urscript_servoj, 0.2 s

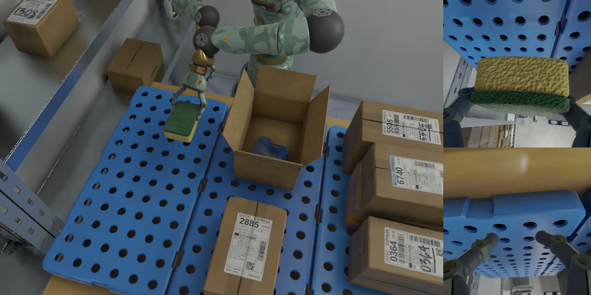R joints 60 15 -76 115 37 -84 -46, 352 98 93, 36 37 -86, -70 71 0, 30, tips 0 -21 97, 0 20 97. L joints 122 57 -124 109 56 -71 7, 491 287 207, 57 36 -74, -58 81 -6, 49, tips 0 32 97, 0 -28 97. Torso joints 322. Camera 689 795 855, -28 -48 -83, -87 50 0
servoj([1.0502, 0.2556, -1.3272, 2.0044, 0.6444, -1.4701, -0.7952]) # right
rq_move(164) # right
set_thumb([0.000, -0.021, 0.097]) # right
set_index([0.000, 0.020, 0.097]) # right
servoj([2.1369, 0.9907, -2.1643, 1.8981, 0.9771, -1.2427, 0.1178]) # left
rq_move(105) # left
set_thumb([0.000, 0.032, 0.097]) # left
set_index([0.000, -0.028, 0.097]) # left
set_torso([0.322])

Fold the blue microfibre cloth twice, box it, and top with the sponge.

servoj([1.0498, 0.2558, -1.3273, 2.0027, 0.6446, -1.4691, -0.7961]) # right
servoj([2.2170, 1.0612, -2.1424, 2.0329, 1.0124, -1.3432, 0.1142]) # left
rq_move(151) # left
set_thumb([0.000, 0.028, 0.097]) # left
set_index([0.000, -0.020, 0.096]) # left
